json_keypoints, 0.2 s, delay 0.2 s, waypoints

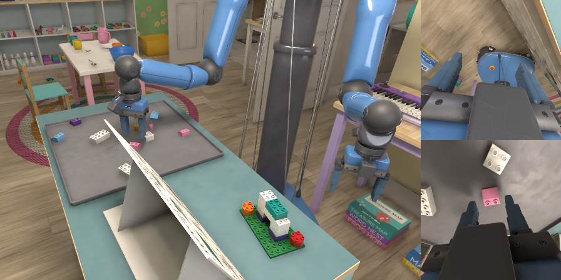R 424 -457 863, 0 0 -100, -9 100 0, 47. L 491 227 866, 0 0 -100, 0 -100 0, 94. Base. Camera 1198 21 1394, -82 -23 -53, -29 96 4
{"right": {"points": [424.4, -456.8, 983.0, 427.5, -490.4, 863.0, 421.3, -423.2, 862.9]}, "left": {"points": [490.9, 227.3, 985.6, 490.8, 170.4, 865.6, 490.8, 284.4, 865.6]}, "base": [0.0, 0.0, 0.000]}

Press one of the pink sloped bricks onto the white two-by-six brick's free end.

{"right": {"points": [424.3, -456.5, 971.7, 427.6, -490.2, 851.8, 421.4, -423.1, 851.7]}, "left": {"points": [491.1, 227.8, 985.3, 491.1, 170.8, 865.3, 491.1, 284.8, 865.4]}, "base": [0.3, 0.2, 0.000]}
